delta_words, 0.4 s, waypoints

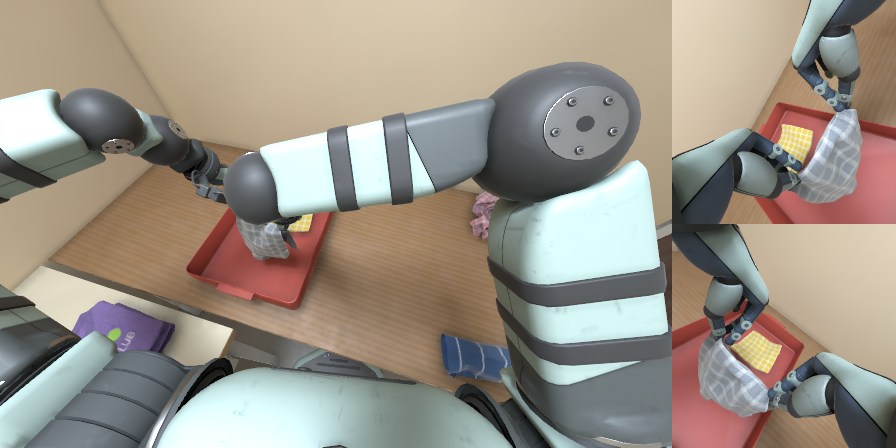R -114 396 272, -30 95 -10, 29 19 94, 0, tips 11 36 105, 19 39 104, 5 42 104, -8 37 47. L -208 395 323, -8 97 -21, -57 -22 -79, 0, tips 12 -33 104, 23 -41 105, 4 -43 103, -8 -36 47. Base. Head 5 55. Camera 638, 0 82 57, 100 0 0

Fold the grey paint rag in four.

R up 1 near 1 tipaway 0t504520491i498490496m499493496r500500500 L up 1 near 1 tipaway 0t502480491i494510495m500506497r500501501 B496554600
